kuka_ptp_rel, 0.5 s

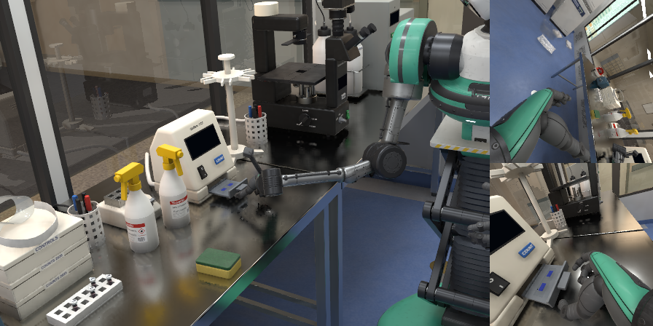R joints 27 -1 42 82 -74 -95 152, 309 -615 32, -1 -80 -60, -100 1 1, 43, tips 15 7 119, 15 87 120, 6 44 74, -10 40 66, -21 39 60. L joints 15 26 -6 115 74 -59 63, 501 76 221, -5 -99 -13, -93 -1 37, 96, tips 15 12 123, 21 -106 124, 4 -106 125, -13 -107 122, -28 -104 102. Torso joints 228. Camera 1524 229 764, -76 -52 -40, -54 84 -8

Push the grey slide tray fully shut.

R: PTP_REL {A1 0.88, A2 2.28, A3 1.07, A4 -2.40, A5 0.89, A6 1.24, A7 -0.15}
R: GRIP(43.7)
